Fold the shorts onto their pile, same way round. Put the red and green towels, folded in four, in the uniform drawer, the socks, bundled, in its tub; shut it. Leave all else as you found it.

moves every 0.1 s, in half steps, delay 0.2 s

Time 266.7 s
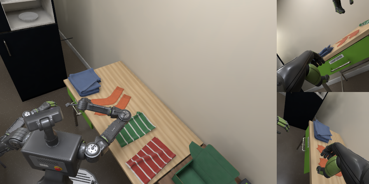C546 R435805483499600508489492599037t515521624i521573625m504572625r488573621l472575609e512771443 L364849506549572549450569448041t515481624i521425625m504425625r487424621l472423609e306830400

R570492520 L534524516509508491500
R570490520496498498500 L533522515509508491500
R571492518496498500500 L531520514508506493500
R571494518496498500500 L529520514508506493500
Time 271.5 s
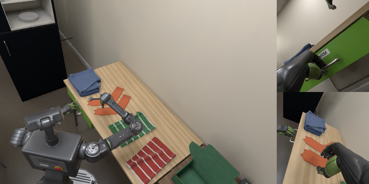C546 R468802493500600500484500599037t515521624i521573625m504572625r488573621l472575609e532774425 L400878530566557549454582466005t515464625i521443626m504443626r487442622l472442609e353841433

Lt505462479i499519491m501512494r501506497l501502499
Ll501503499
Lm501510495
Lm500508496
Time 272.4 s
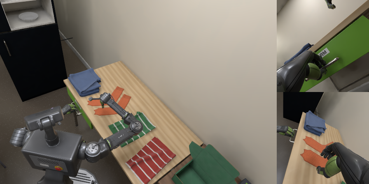C546 R468802493500600500484500599037t515521624i521573625m504572625r488573621l472575609e532774425 L400878530565557550454582466000t515460624i523446625m504446625r487443621l472445609e353841432

hold
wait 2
L497494496t505464480m501509495l501502499
L492494494
L484494488
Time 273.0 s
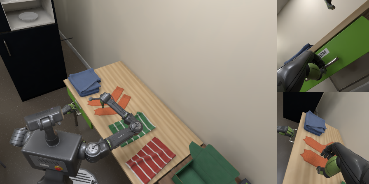C546 R468802493500600500484500599037t515521624i521573625m504572625r488573621l472575609e532774425 L400878530565557550454582467000t515460624i521446625m504447625r488443621l472446609e353841433

L473492478
L464492472
L463494471
L464494474
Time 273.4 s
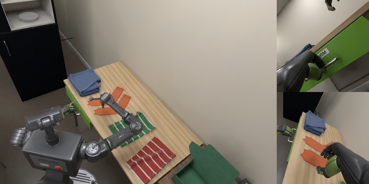C546 R468802493500600500484500599037t515521624i521573625m504572625r488573621l472575609e532774425 L397878527565557550454582467000t515460624i521446625m504447625r488443622l472445609e351842430

L464492474
L464492474
L462494473
L462494473
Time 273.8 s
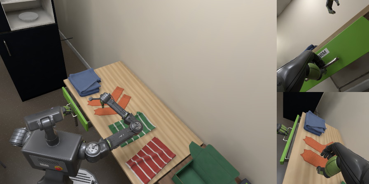C546 R468802493500600500484500599037t515521624i521573625m504572625r488573621l472575609e532774425 L390878522565557550454582467000t515460624i521446625m504447625r488443622l472445609e346844424

L462494473498500499500
L462494473
L462494473
L462494473
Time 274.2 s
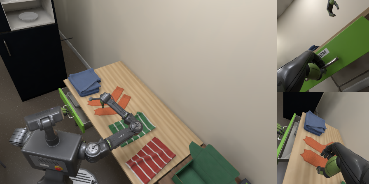C546 R468802493500600500484500599037t515521624i521573625m504572625r488573621l472575609e532774425 L383878517565557550454582467000t515460624i521446625m504447625r488443622l472445609e342845419

L464494474
L464494474
L462494473
L462494473
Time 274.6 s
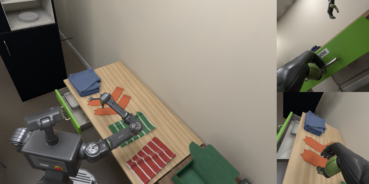C546 R468802493500600500484500599037t515521624i521573625m504572625r488573621l472575609e532774425 L376878512565557550454582467000t515460624i521446625m504447625r488443622l472445609e338846414

L462494473
L462494473
L462494473
L462494473
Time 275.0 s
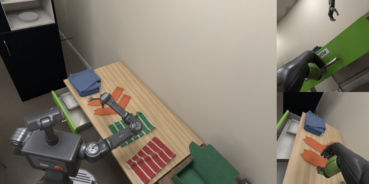C546 R468802493500600500484500599037t515521624i521573625m504572625r488573621l472575609e532774425 L369878506565557550454582467000t515460624i521446625m504447625r488443622l472445609e334846409

L462494473
L461494475
L461494475
L463494476
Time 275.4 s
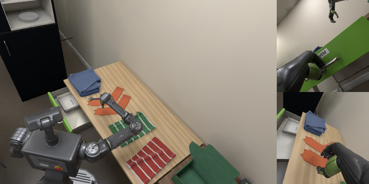C546 R468802493500600500484500599037t515521624i521573625m504572625r488573621l472575609e532774425 L362878501566557550454582467000t515460624i521446625m504447625r488443622l472445609e331845405

L461494475
L461494475
L461494475
L463494476
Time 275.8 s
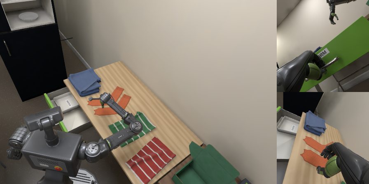C546 R468802493500600500484500599037t515521624i521573625m504572625r488573621l472575609e532774425 L355878496566557550454582467000t515460624i521446625m504447625r488443622l472445609e328845401

L468494478
L475494484
L484494492
R501498498
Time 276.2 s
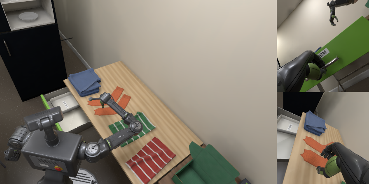C546 R468802493500600500484500599037t515521624i521573625m504572625r488573621l472575609e532774425 L349878491566557550454582467000t515460624i521446625m504447625r488443622l472445609e325844398

hold
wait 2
L489494495
L486494493
L485494491
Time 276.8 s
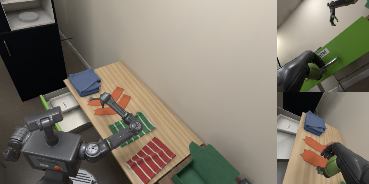C546 R468802493500600500484500599037t515521624i521573625m504572625r488573621l472575609e532774425 L348878491566557550454582467000t515460624i521446625m505447625r488443622l472445609e325843397

L485494491
L484494492
L484494492
L485494491
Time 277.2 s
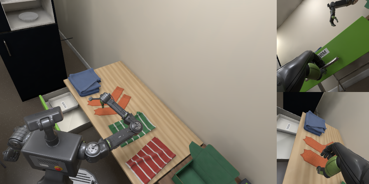C546 R468802493500600500484500599037t515521624i521573625m504572625r488573621l472575609e532774425 L347878489566557550454582467000t515460624i521446625m505447625r488443622l472445609e324843396

L485494491
L484494492
L484494492
L485494491
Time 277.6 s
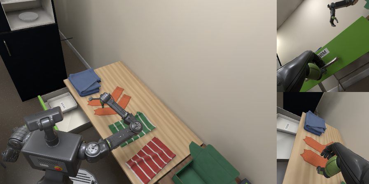C546 R468802493500600500484500599037t515521624i521573625m504572625r488573621l472575609e532774425 L345878488566557550454582467000t515460624i521446625m505447625r488443622l472445609e323843395

L485494491
L485494491
L485494491
L485494491
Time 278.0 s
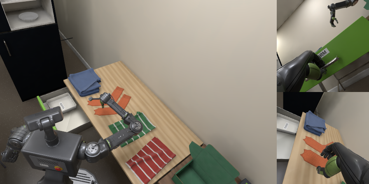C546 R468802493500600500484500599037t515521624i521573625m504572625r488573621l472575609e532774425 L343878486566557550454582467000t515460624i521446625m505447625r488443622l472445609e322842395

L485494491
L485494491
L485494491
L485494491
